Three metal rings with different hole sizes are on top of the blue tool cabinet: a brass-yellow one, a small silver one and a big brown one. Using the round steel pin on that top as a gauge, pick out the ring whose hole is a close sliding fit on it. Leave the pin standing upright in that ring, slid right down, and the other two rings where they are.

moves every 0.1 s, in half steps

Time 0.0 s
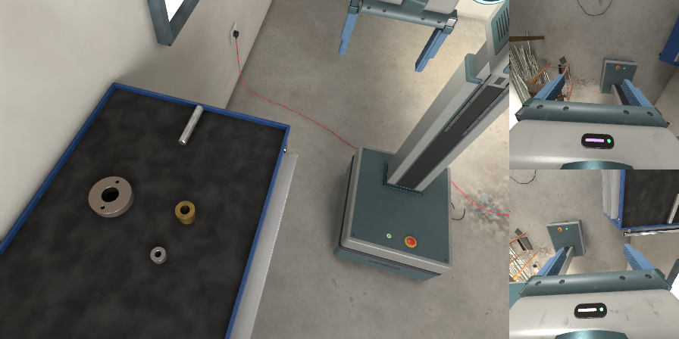C559 R555589355500600500404500528110e535528443 L739601276500600500404500528110e781497340

R502498502500500500460 L502498502
R498498500500504500460
R490500497502512498460
R475506488504530496500
R460512478507550495460
R445518470509564495470
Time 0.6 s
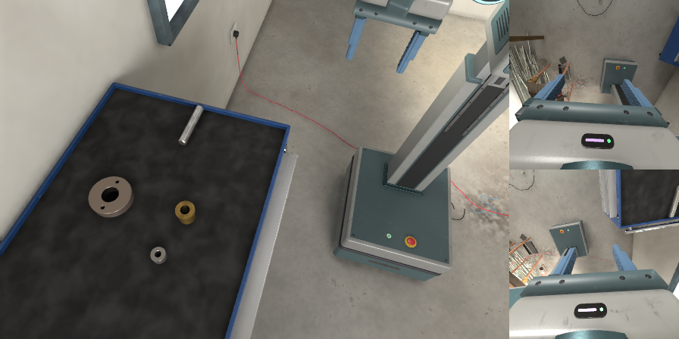C559 R553589354501600501407501536070e534528441 L739601276500600500404500528110e781497340

R437522468511572495500
R433526469510576497500
R430528473512578499500
R430530477512578499500
R430530481514576501500
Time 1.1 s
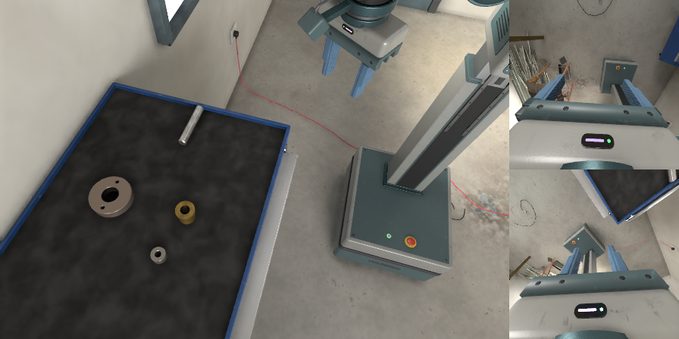C559 R539595347507599507439498579051e531529433 L739601276500600500404500528110e781497340

R429532485514576501500
R429532491516576504500
R428534495516576506500
R428536499517576508500
R426538501517576508500
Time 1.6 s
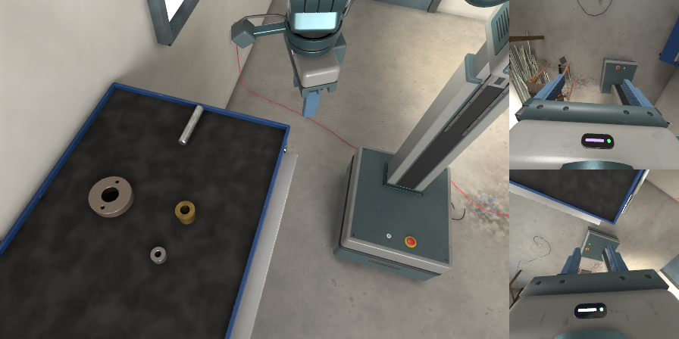C559 R525602345511599513486488598051e528531426 L739601276500600500404500528110e781497340

R425540505519576508500
R427542509519574510500
R428544513521574512500
R428546517521574514500
R430548521521574516500
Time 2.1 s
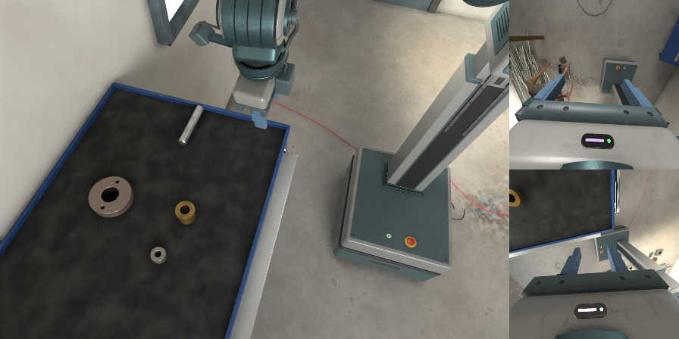C559 R510611346514597521537476590051e526535420 L739601276500600500404500528110e781497340

R429550527521574516500
R430552533522572518500
R432552540522572518500
R431554544524572520500
R431554546524572522500
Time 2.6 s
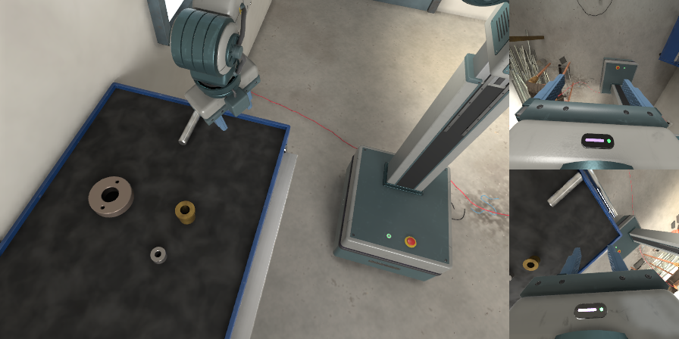C559 R497621351515595527574471561051e522541416 L739601276500600500404500528110e781497340

R431554548524570524500
R433556552524570524500
R434556556524568526500
R436556560525568529500
R437556566525568529500
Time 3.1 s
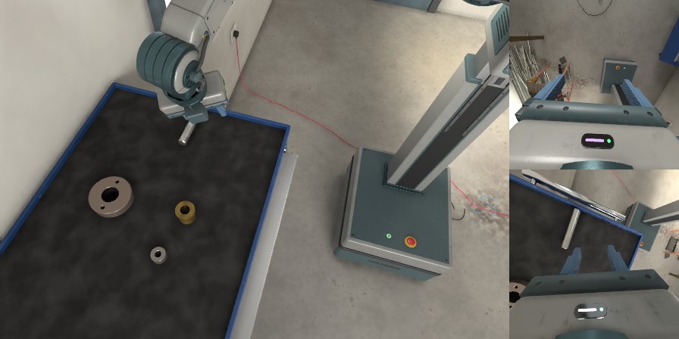C559 R484632361516592536597478514051e520547412 L739601276500600500404500528110e781497340

R443552565523562528500
R452544560522552526500
R463534547516540522500
R474524536513530515500
R484516523509520511500
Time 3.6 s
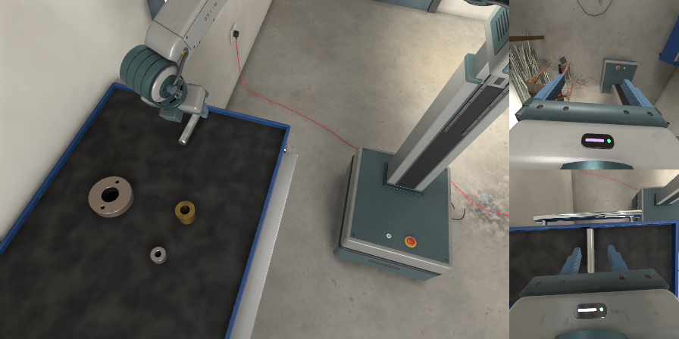C559 R473642373515589543596496473051e518553410 L739600276500600500404500528110e781497340

R493508513
hold
R500498504500502502500
hold
hold
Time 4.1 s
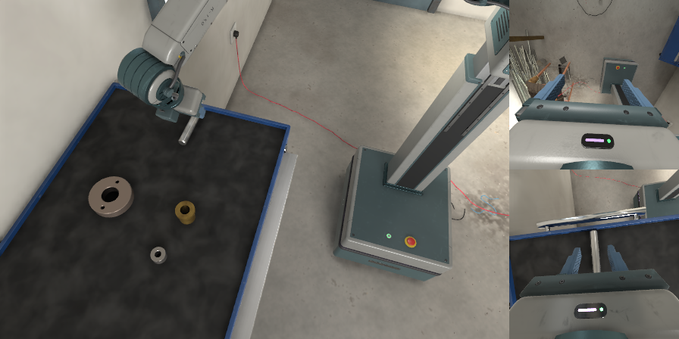C559 R471644374515588545595500468051e518554409 L739601276500600500404500528110e781497340

hold
hold
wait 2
R504494500
R506492503
hold
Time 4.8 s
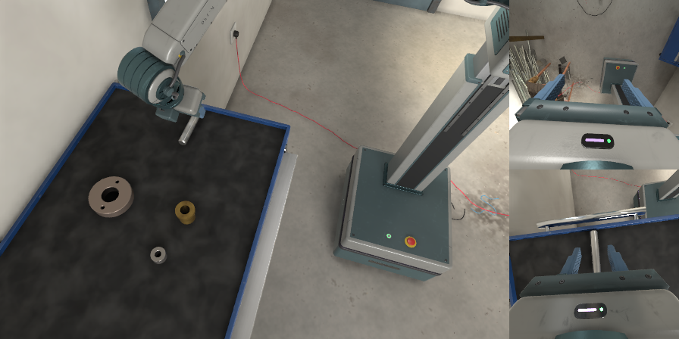C559 R471644374515588544595500468051e518554409 L739601276500600500404500528110e781497340

hold
hold
hold
R504504502500500500494
R504514502
R504526502500498500500
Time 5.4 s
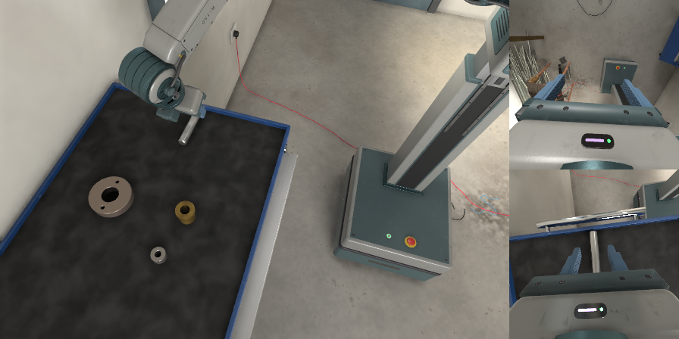C559 R472644374515588545595500468051e518554409 L739601276500600500404500528110e781497340

R504536502500498500504
R504542502
R504542500
R502536502
R502528502
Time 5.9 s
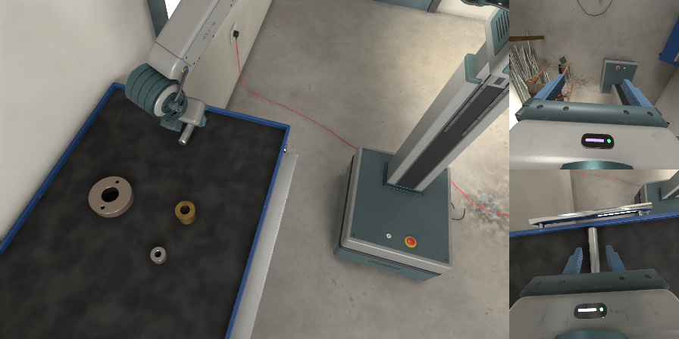C559 R472652374515588545595499469045e518555404 L739601276500600500404500528110e781497340

R502516502
hold
R504500500
hold
hold
R502498502
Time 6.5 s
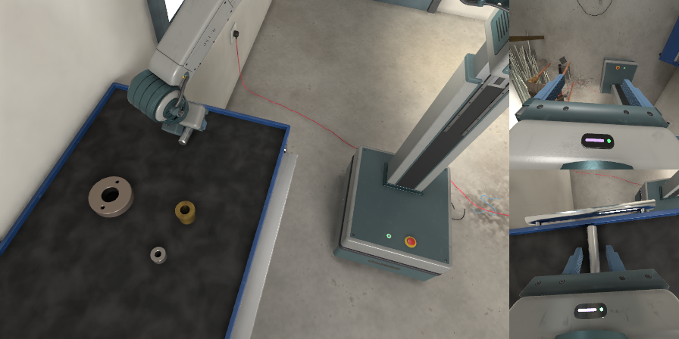C559 R472655374515588545595499469045e518556403 L739601276500600500404500528110e781497340

R502500502500500502460
R502500502500500502460
R504498502500500500460
hold
R504496502500500500477
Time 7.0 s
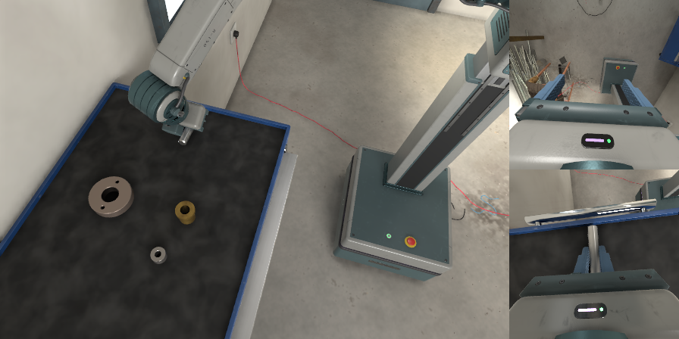C559 R472656374515588545595500469018e518556403 L739601276500600500404500528110e781497340

hold
R502494502
R502484502
R502470498498500502500
R505444488491508509500
R510422477482518518500
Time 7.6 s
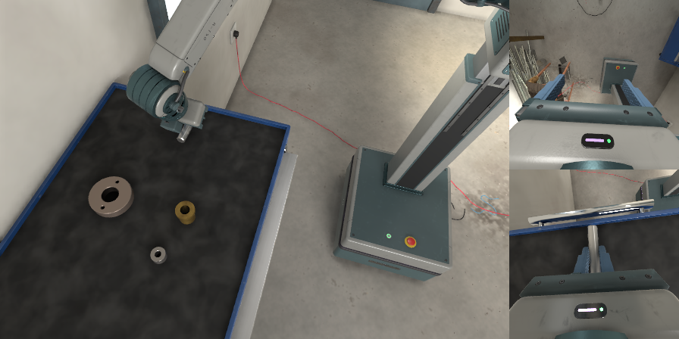C559 R471653374514589544595501469018e518555406 L739601276500600500404500528110e781497340

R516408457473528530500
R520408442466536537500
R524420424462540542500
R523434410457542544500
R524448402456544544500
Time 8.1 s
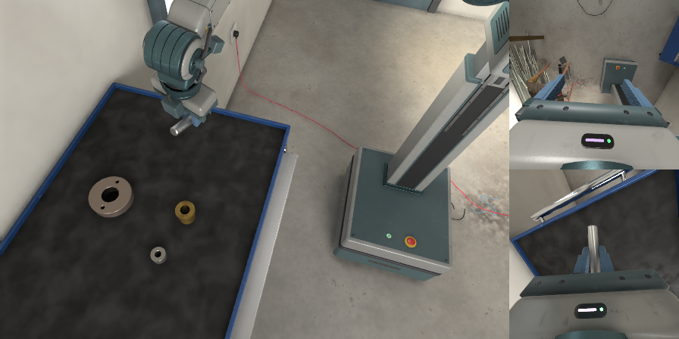C559 R474637362499598522584513447018e518559426 L739600276500600500404500528110e781497340

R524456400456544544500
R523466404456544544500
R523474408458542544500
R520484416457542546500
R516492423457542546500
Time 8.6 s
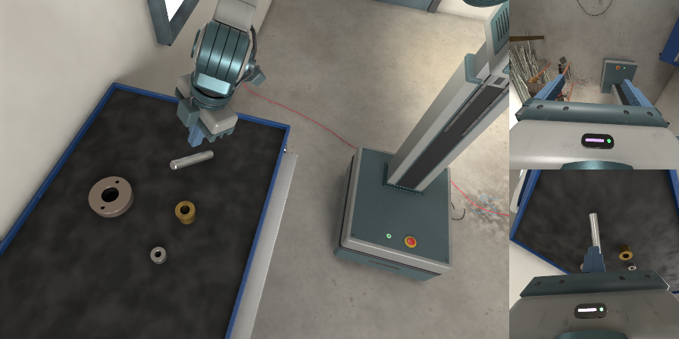C559 R478631342468595497556516419000e518561430 L739600276500600500404500528110e781497340

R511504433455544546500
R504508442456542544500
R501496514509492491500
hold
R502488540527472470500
